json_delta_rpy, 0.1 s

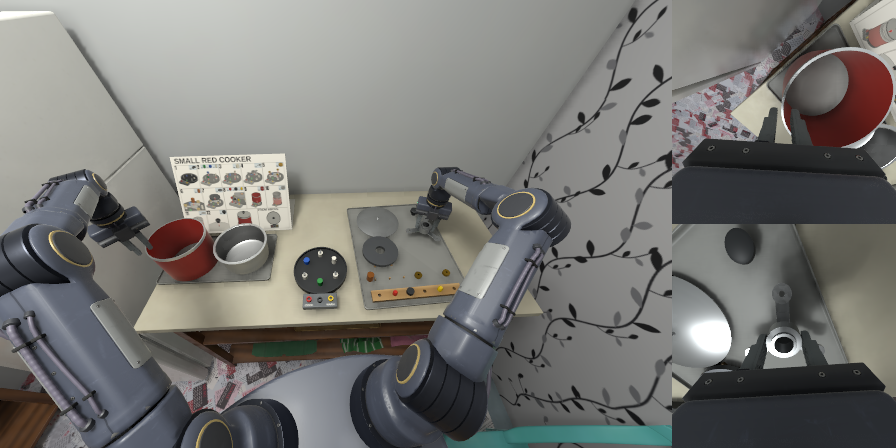R 525 -497 863, 0 0 -100, -55 -83 0, 47. L 578 437 966, -1 0 -100, 55 -83 0, 18. Base. Head -14 47. Camera 51 -21 1504, 66 -17 -74, -25 -97 0

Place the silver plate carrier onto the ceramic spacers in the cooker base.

{"right": {"position": {"x": -2.8, "y": 21.4, "z": 5.8}, "rotation": {"roll": 0.0, "pitch": 0.0, "yaw": 1.0}, "grip": 0.34}}
